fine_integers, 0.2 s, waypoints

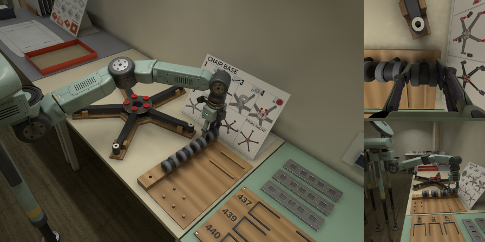R 767 -362 75, 0 5 -100, 100 0 0, 52. Base. Camera 94 -827 828, 55 51 -66, 71 -70 6
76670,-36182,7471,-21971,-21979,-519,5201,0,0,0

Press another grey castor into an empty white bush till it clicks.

76097,-35881,11513,-22148,-21865,-513,4280,19,22,2
